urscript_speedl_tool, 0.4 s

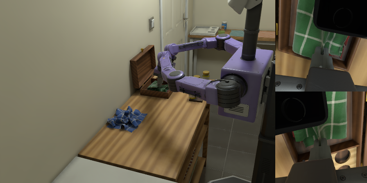R 135 761 1701, -24 97 4, -90 -24 37, 3. L 96 762 1606, -15 96 23, 90 23 -37, 4. Base. Camera 1642, -3 45 89, 100 7 0

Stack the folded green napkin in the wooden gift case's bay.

speedl(in_tool([0.001, -0.009, 0.006, 0.03, -0.01, 0.00]), a=5) # right
rq_move(255) # right
speedl(in_tool([-0.001, 0.009, 0.006, -0.03, -0.01, 0.00]), a=5) # left
rq_move(239) # left
set_base([0.000, 0.000, 0.000])
